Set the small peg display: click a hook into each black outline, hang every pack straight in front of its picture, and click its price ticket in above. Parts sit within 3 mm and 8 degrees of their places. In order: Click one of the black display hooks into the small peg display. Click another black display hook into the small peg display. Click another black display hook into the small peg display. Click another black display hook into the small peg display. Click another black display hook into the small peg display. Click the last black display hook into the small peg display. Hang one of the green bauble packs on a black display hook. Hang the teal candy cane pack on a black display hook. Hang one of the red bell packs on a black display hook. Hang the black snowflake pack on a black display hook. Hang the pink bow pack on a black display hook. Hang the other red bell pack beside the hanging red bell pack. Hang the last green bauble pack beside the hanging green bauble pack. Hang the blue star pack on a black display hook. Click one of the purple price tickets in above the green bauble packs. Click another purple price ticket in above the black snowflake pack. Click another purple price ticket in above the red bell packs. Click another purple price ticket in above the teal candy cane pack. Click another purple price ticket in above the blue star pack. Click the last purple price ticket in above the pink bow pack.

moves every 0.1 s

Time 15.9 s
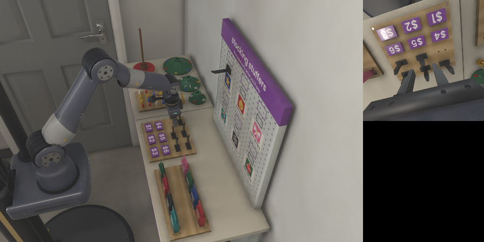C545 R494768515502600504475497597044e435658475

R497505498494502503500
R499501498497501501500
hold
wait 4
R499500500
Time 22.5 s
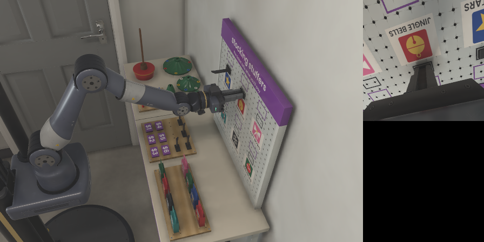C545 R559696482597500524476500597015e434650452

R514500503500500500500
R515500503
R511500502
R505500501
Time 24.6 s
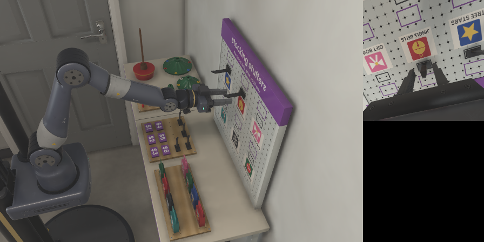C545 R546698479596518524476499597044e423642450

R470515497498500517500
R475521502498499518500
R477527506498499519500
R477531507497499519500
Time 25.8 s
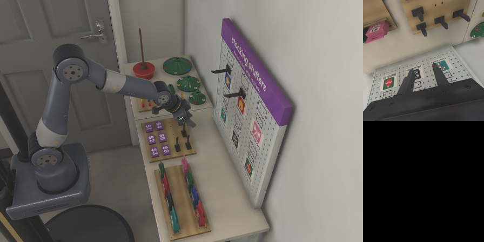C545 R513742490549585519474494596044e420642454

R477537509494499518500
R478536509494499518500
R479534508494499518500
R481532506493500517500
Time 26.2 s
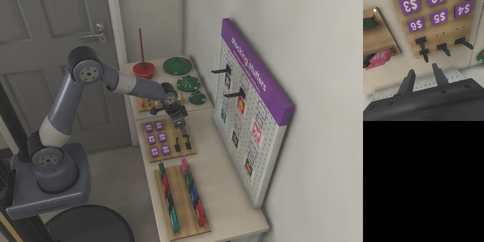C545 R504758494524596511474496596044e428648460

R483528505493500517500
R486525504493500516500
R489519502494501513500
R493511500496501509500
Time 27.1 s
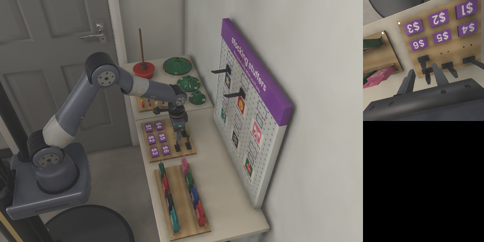C545 R499769496500600500476500597044e439658467

R499499499
R499503499500500500482
R499510500
R500520499
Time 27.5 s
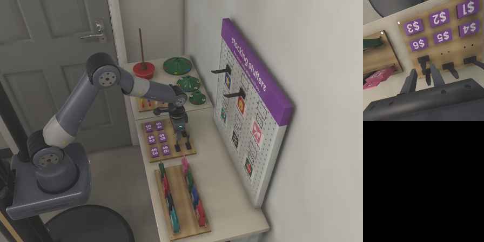C545 R498771496500600499476501597030e439659468

R500532499
R500537499
R499533499
R499523499
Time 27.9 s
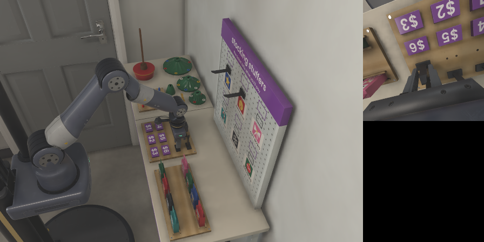C545 R499785496500600499476501597026e445666471

R499514499
R499506499
hold
hold
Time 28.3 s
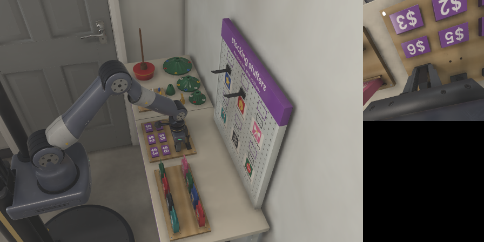C545 R499789496500600499476500597026e447668471

R499499499500500500474
hold
hold
hold
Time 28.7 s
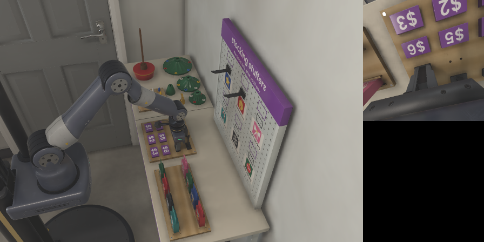C545 R498789496500600499476500597015e447668471

hold
R500495499
R500489499
R501480499500500498500
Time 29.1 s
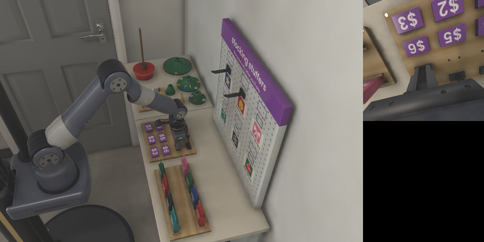C545 R499787496500600499476500597015e446667471

R502475498500500496500
R505473496501499492500
R509475492502499487500
R514473488504500484500
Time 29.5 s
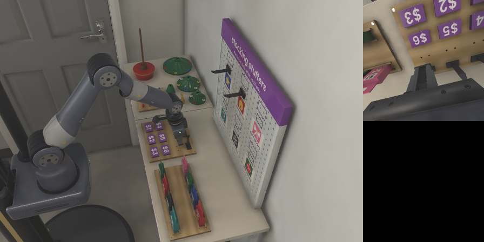C545 R501776494512599501475502597015e440659468

R518471484504501483500
R522468481504502482500
R524466479505503482500
R525463477505503482500
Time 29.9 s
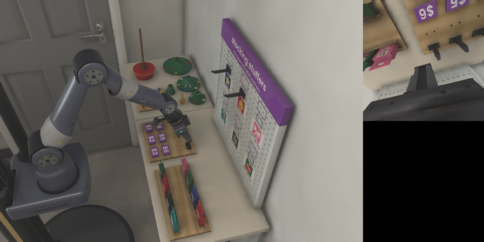C545 R512761485540591508479501598015e432650460

R526462475505503482500
R527462474504504483500
R528460472504504482500
R528461472504503482500
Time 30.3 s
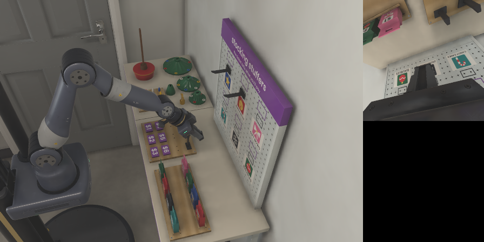C545 R522747476561579510484500599015e426644452

R529459472504503482500
R530459472504503482500
R530459471503503482500
R530459471503502482500
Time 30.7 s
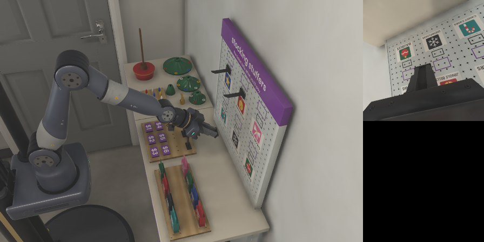C545 R537727462582557511488498599015e423642446

R530459472503502482500
R529459472503501482500
R529461473502500482500
R528463475502498481500
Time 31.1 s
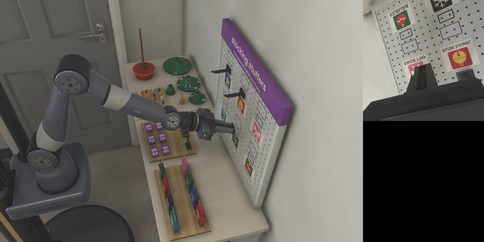C545 R550710451594532513487497599015e425643442

R526466478502497482500
R523470483501496482500
R521475488501495483500
R518483493501494486500
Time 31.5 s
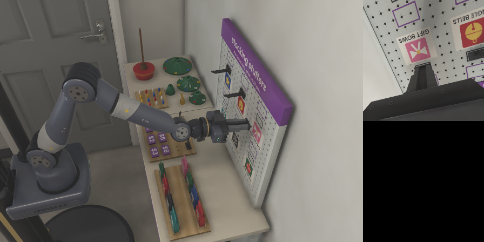C545 R560698445598508520480500598015e431647437

R515489497501495490500
R511495500501497494500
R507498501
hold
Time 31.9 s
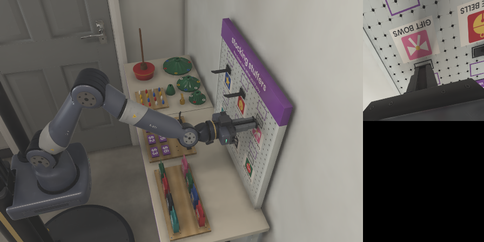C545 R565696444597500524476500597015e437651436

R500499500500500500500
hold
hold
R501499501
R503499501
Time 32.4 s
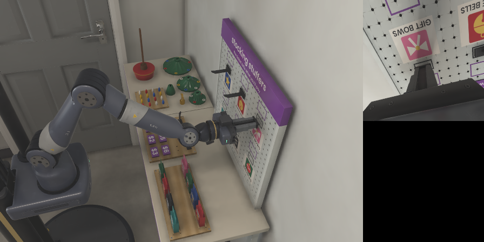C545 R566696445597500524476500597015e437651436

R505499502
R507499502
R511499503
R513499503
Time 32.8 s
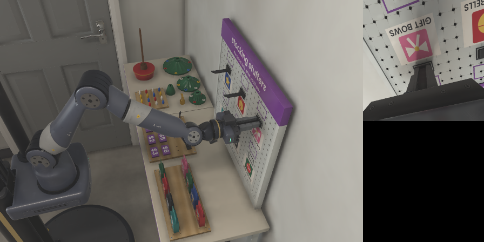C545 R568696445597500524476500597015e439653436

R514499503
R515499504
R511499502
R505499501
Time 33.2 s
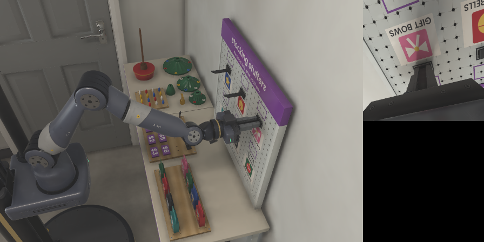C545 R568696446597501524476500597015e440653436

R501499500
R498499499
R497499499
hold
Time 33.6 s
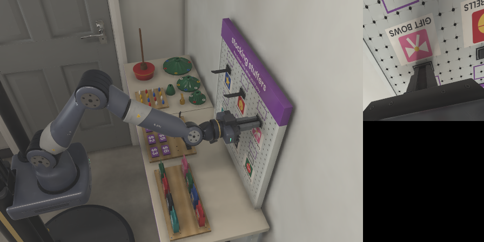C545 R568696446597500524476500597015e439652436

hold
R498499500500500500529
hold
R494500498500500501500
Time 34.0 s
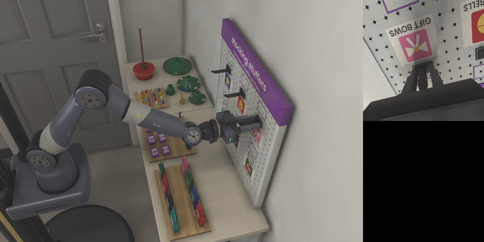C545 R568696446597501524476500597035e439652436

R488500497499500503500
R479500495498500506500
R472501494498501509500
R468504493498503512500
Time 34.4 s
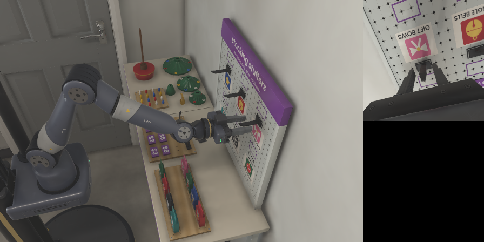C545 R559697443597512523477500597044e432647436

R466507494497505513500
R469511500497507514500
R473517508497509515500
R474524516496508516500
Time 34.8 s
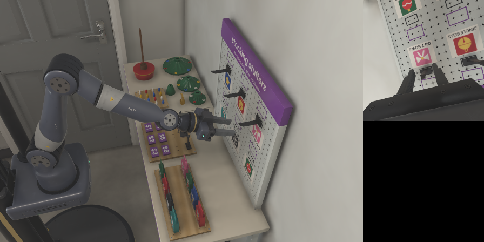C545 R546704445594533511488501599044e420640439

R474529522496506517500
R476533527496504517500
R476537532496502518500
R477538535497500518500
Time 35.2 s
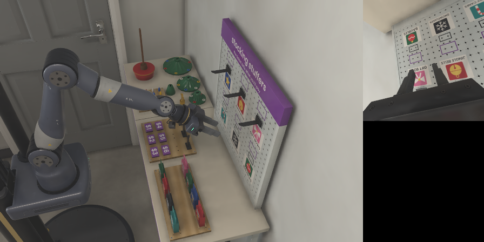C545 R535718457582557503493505600044e417639444

R477540537497498519500
R478540536496497519500
R479539536496497519500
R480537534497497518500
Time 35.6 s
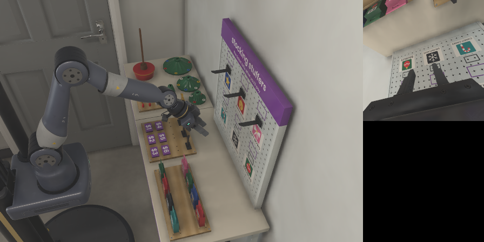C545 R526736473563578502487508599044e421642451

R481537534497497518500
R482536532497497518500
R483536531496497518500
R484533528497497518500
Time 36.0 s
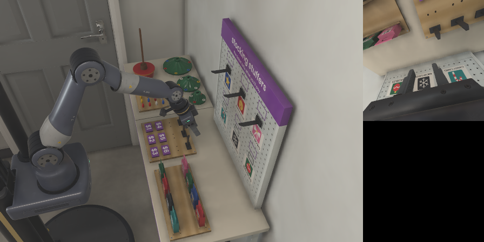C545 R519752487540592499481509598044e430649459

R485531525498498518500
R486530522499498519500
R487527519499498518500
R489522514500499516500
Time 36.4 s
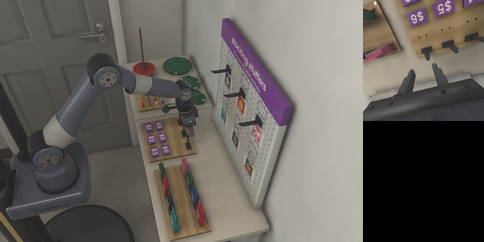C545 R513764496514599498476505597044e440659467

R492516510501499514500
R495510505501500510500
R497506502501500506500
R498502500501500503500
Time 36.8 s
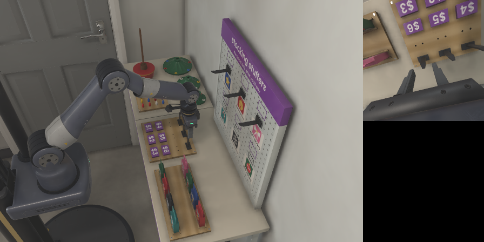C545 R511769499500600499476501597044e445665469

hold
hold
hold
R500506499500500500482
R500515499
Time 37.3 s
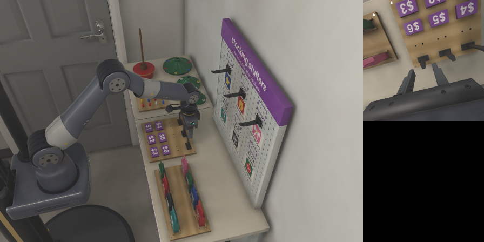C545 R511770499499600500476500597044e446666470

R499527498
R499535498
R499536499500501499500
R499529499
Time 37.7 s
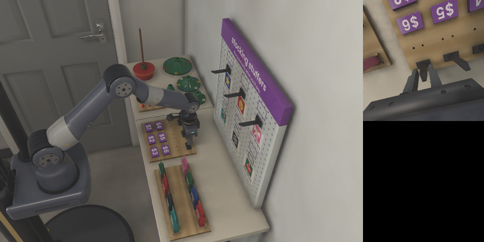C545 R511783499500600499476501597026e451673472

R499519499
R500509499500500500500
R500502499
R499500499
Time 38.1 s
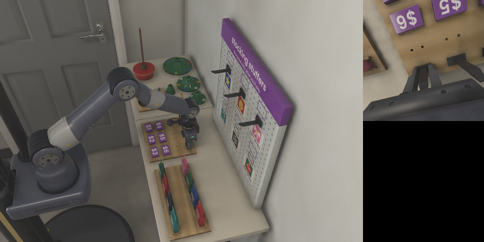C545 R511789499500600499476501597026e452676472

R499499499500500500474
hold
hold
hold
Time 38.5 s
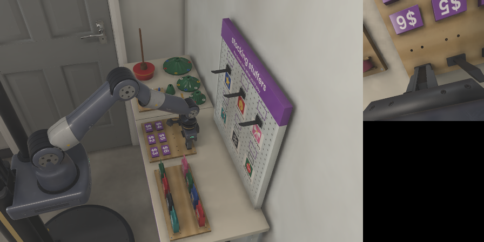C545 R511789499500600499476501597015e452676472

hold
R499495499
R499490499
R500481499500500498500
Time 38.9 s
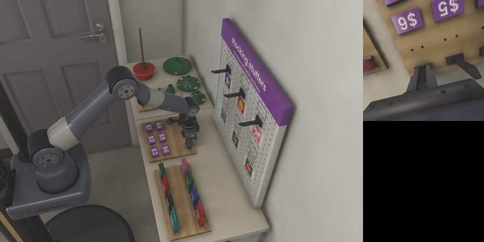C545 R511786499500600499476501597015e452675472

R502475498501499496500
R504472497502499492500
R506471495503499489500
R509472492504499485500
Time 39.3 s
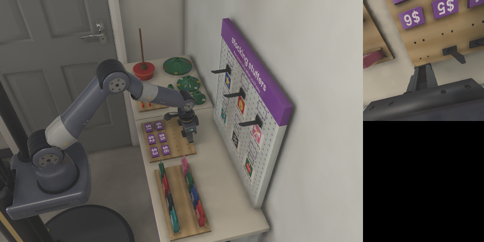C545 R514775497513599503475501597015e446666469

R513473488505500483500
R516474485505500483500
R517474482505501483500
R519475478505501482500
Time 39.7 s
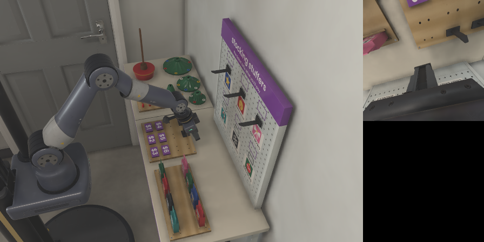C545 R521764490539592510476500597015e439656463

R522475475505502482500
R523477473504503482500
R524478472504503482500
R525479470504502482500
